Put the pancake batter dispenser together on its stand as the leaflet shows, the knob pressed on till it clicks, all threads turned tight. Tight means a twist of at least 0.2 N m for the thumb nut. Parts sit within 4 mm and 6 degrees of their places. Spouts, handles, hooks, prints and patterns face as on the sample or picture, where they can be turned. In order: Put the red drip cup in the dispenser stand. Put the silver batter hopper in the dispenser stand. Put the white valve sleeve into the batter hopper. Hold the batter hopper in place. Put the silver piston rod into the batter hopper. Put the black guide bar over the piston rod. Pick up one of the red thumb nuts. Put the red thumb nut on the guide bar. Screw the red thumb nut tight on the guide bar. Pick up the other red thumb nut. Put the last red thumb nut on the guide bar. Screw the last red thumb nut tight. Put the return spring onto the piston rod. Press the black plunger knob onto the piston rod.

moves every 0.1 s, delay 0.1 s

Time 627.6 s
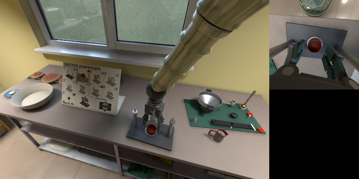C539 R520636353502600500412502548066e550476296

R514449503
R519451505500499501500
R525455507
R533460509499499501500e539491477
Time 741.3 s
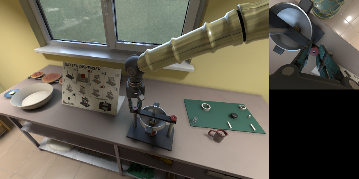C539 R496619360500600500401500517024e583496309

R500500500500559500500e468472485
R501500500500558500500
R501500500500552500500e465475484
R501500500500545499500e468480487
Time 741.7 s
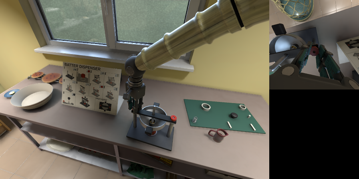C539 R496618360499600499450500587024e569485302

R501500500500535499500
R501500500500527499500
R500500500500521499500e483492493
R500500500500518499500
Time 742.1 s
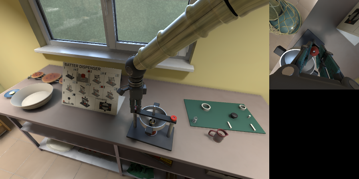C539 R496619360499600500497500600024e560480299

R501500500500511500500
hold
hold
R500500500500502499517
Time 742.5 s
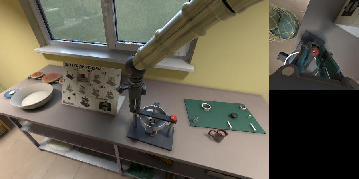C539 R496618360499600500509500600024e558478298

hold
R500500500500501500500
hold
R501495500
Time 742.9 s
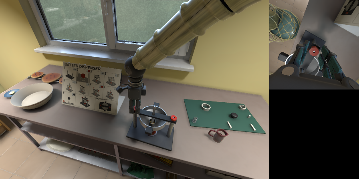C539 R496618360500600500511500599041e558478298

R500485499
R503472500500499500500e512490487
R510460501500498500500e522488481
R521457502500496500500e531489479
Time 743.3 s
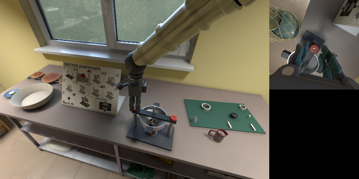C539 R497610361500600500510500600041e563474292

R534463503500493500500e539492480
R543475504499491500492e543498484
R549487505499491500500e545504488
R552497506500491500500e544508491
